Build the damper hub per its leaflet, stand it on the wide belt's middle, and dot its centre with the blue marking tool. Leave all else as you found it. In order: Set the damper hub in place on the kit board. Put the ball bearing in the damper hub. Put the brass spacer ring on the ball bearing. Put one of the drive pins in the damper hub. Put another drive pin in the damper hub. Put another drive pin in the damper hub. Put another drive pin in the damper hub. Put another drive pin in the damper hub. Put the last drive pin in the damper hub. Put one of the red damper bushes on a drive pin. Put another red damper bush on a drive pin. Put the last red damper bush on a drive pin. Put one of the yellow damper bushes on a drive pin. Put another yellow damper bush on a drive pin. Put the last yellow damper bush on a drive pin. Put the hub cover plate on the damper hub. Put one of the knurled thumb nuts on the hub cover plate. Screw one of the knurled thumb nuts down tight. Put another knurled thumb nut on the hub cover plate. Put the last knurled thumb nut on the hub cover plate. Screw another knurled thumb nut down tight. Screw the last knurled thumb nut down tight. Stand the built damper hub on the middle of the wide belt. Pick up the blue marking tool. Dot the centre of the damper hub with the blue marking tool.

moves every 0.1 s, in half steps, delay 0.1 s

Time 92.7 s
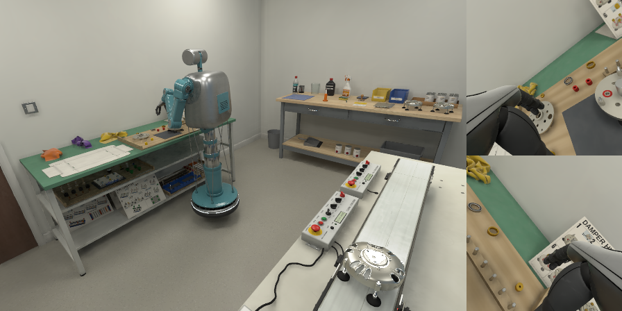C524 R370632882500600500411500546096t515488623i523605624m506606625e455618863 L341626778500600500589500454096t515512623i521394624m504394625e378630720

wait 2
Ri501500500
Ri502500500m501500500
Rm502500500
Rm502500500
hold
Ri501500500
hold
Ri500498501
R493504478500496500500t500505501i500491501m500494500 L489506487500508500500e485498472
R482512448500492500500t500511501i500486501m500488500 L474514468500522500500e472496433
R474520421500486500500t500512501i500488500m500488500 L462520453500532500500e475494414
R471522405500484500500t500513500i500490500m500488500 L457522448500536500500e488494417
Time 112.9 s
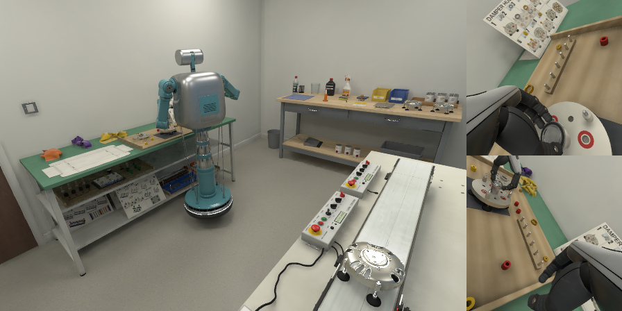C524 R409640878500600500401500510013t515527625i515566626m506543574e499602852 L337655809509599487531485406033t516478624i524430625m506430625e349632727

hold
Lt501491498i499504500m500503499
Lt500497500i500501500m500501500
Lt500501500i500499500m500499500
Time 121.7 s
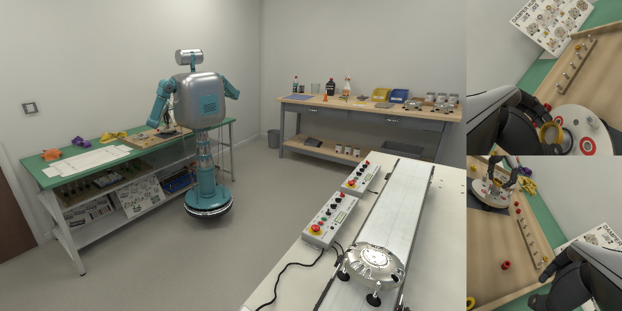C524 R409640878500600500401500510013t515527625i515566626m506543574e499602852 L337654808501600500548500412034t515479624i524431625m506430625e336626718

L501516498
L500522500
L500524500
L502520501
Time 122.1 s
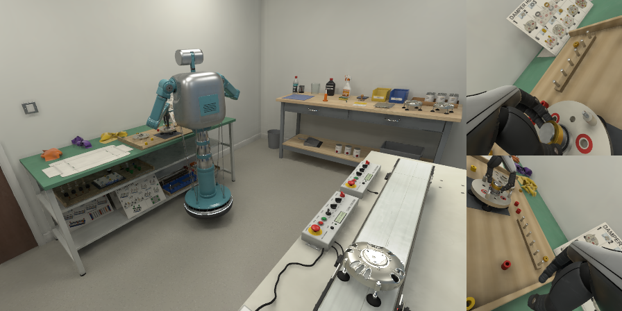C524 R409640878500600500401500510013t515527625i515566626m506543574e499602852 L337658808501600500548499412034t515479624i524431625m506430625e337627717

L502512501
L500510500t502489499m500507498
L501508498
hold
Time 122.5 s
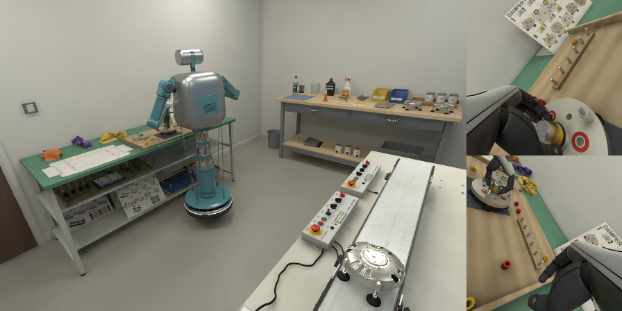C524 R409640878500600500401500510013t515527625i515566626m506543574e499602852 L337661808501600500548499412034t515479624i524431625m506430625e338627716

hold
hold
R467510489 L502502501t501494499i500503499m500503499
R434520479500498500500 Lt500501500i500501500m500501500
R413526472 Li500499500m500499500
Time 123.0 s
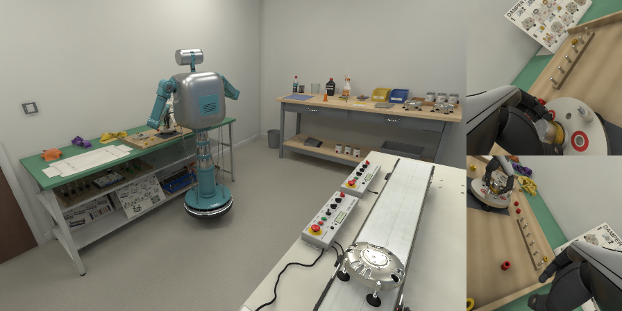C524 R407641877500600500401500510013t515527625i515566626m506543574e497603852 L337661808500600500548500413034t515479625i524431625m506430625e338627716

R406528468500496500500 Lt500501500i500498500m500498500
R402528466500496500500 L501500498t500502500i500497500m500497500
R402528466500496500500 L500496500t500503500i500497500m500497500
R402528466 L498470499t500506500i500492500m500491500e487494507
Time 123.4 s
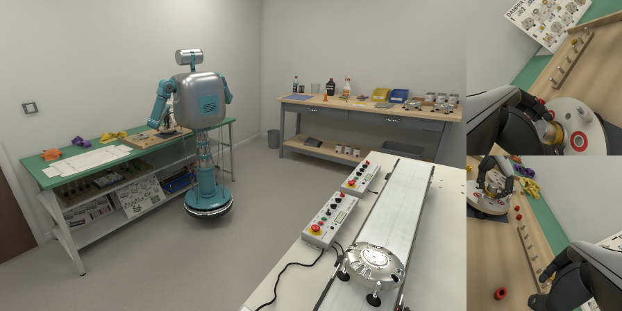C524 R387647871500600500400500508013t515527625i515566626m506543574e479612852 L338661808501600500548499412038t515481625i524429625m506428625e338627716

R404528467502496501500 L496444500500502500500t500504500m500493500e477490513
R403526469 L484440496500510500500m500496500
R401528468502496501500 L465450488500520500500t500495500i500504500m500504500
R402528466 L436464480500528500500i500502500m500502500
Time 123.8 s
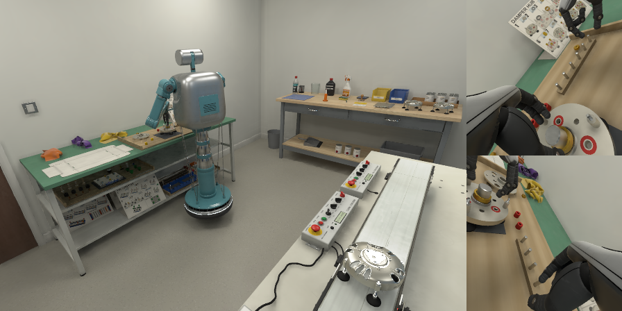C524 R366653864500600500400500505013t515527625i515566626m506543574e459616849 L336652808501600500546500411051t515486625i524421625m506420625e334625717

R404528467500498500500 L412474474500530500500t501491499i500504500m500503499
R413524472499498502500 L399476469500530500500t500499500i500501500m500501500
R429520476501496503500 L395478467500528500500t500496499i500503499m500503499
R460512486 L394478469500526500500t500502500i500501500m500502500
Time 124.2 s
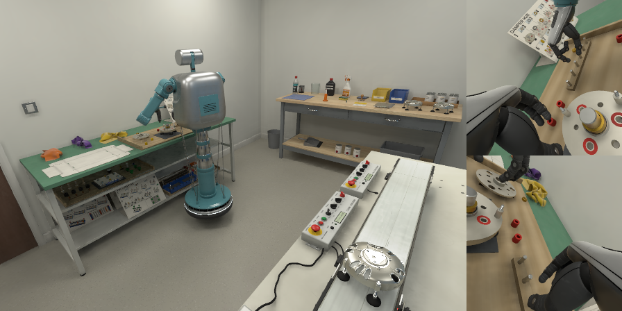C524 R346659857501600499400501503013t515527625i515566626m506543574e440615844 L319646802500600499526499403040t515479624i524425625m506424625e321614709

L395478467500526500500
L395478467500528500500
L397482468501528498500
L408494472501526498500
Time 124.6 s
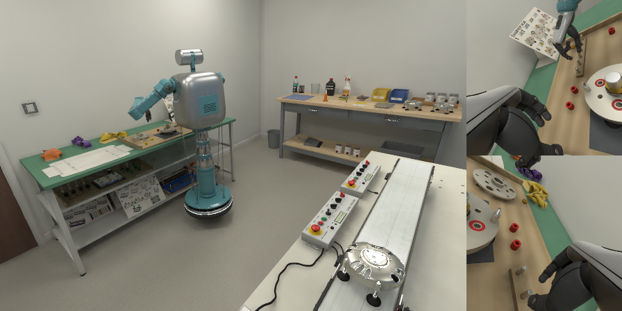C524 R341661855500600500400500502013t515527625i515566626m506543574e435614842 L296641795500600499506499400040t515480624i524426625m506426625e312601702

L426506477500524500500
L459508487499516502500
hold
L500500500
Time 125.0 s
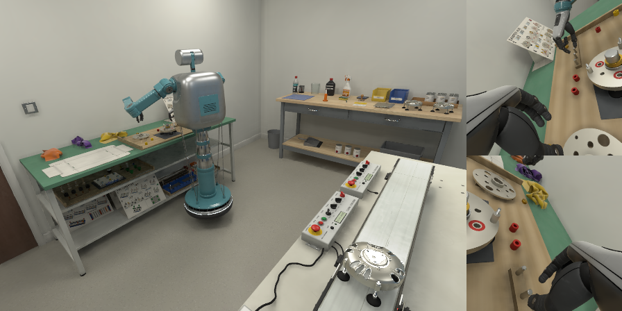C524 R341661855500600500400500502013t515527625i515566626m506543574e435614842 L281641791501600500489500401040t515481624i524426625m506426625e309597705

hold
R499504502
R497520501
R496534498
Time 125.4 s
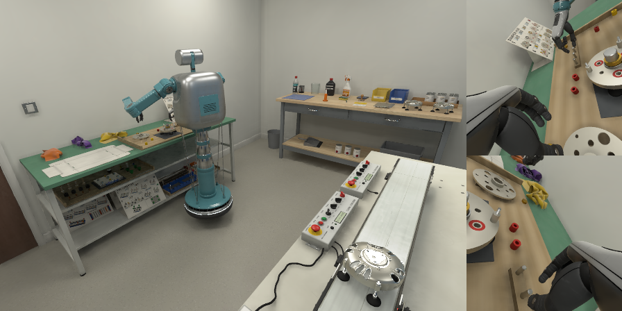C524 R341661856500600500400500502013t515527625i515566626m506543574e435614842 L281641791500600500489500401040t515481624i524426625m506426625e308597705

R499540497
R501536498
R501522498
hold
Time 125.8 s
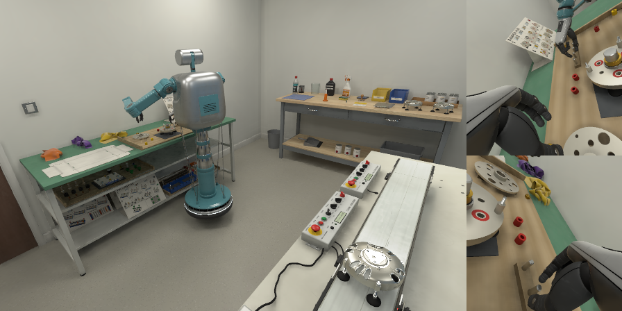C524 R341668855500600500400500502013t515527625i515566626m506543574e434615840 L281641791500600500489500401040t515481624i524426625m506426625e309597705

R499500502501502498500
Rt500504500i500497500
R500498500500500500500t500506500i500494500
Rt500506500
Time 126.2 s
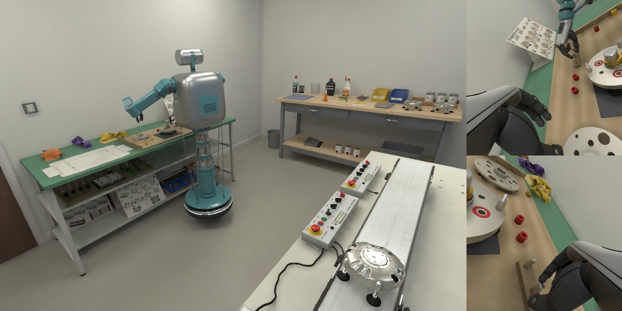C524 R341669855501600500400501503012t515528625i515566626m506543574e434615840 L281641791500600500489500401040t515481624i524426625m506426625e309597705

Rt500505500i501494500
Rt500505500i501494500
Rt500505500i501494500
Ri500495500
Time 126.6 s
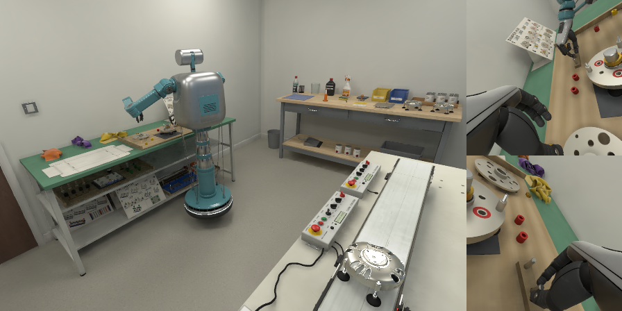C524 R341669855500600500400500502001t515535625i516558626m506543574e434615840 L281641791500600500489500401040t515481624i524426625m506426625e309597705

Rt500504498i500495498m500500499
Rt501505498i501494497m500500497
R500496500
R500486500m500500497
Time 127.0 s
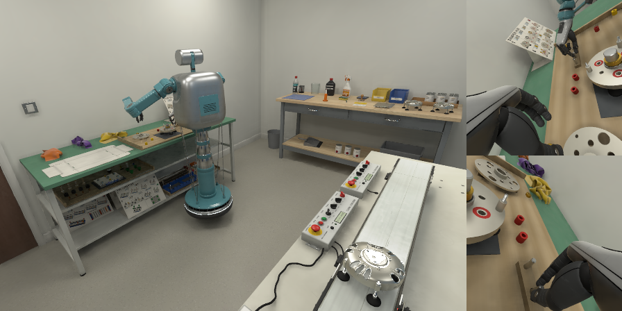C524 R341669855500600500400500502000t515536625i516557626m506543573e434615840 L281641791500600500489500401040t515481624i524426625m506426625e309597705

R500476500t500506498m500500497
R499470497
R495458479m500500497
R490448459
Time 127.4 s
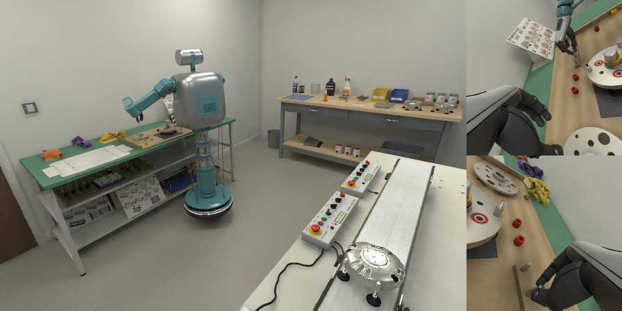C524 R341665855500600500400500502000t515536624i516557625m506544569e434614841 L281641791500600500489500401040t515481624i524426625m506426625e309597705

R487446434
R486446420
R483446412
R483448412
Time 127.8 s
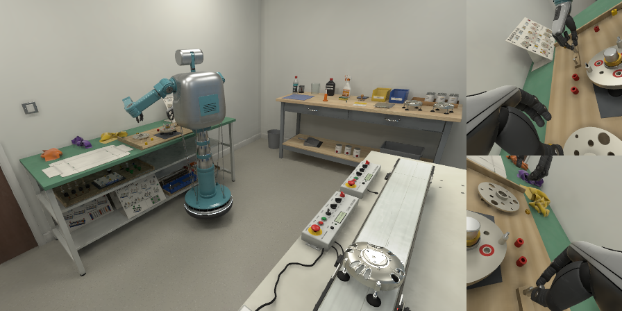C524 R338652840500600500400500503000t515536624i516557625m506544567e432616837 L281641791500600499489500401040t515481624i524426625m506426625e309597705

R482448414
R481450411e466484491
R482466407e465470506
R482490407e467468507 L500500500
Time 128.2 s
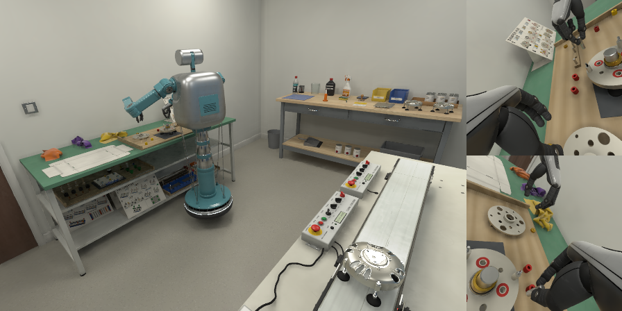C524 R334642823500600500400500503000t515536624i516557625m506544567e427614834 L281641791500600499489499401040t515481624i524426625m506426625e308597705

R483526416e471474503
R487560430e479482500
R491572448e486488497
R495566463e488492496
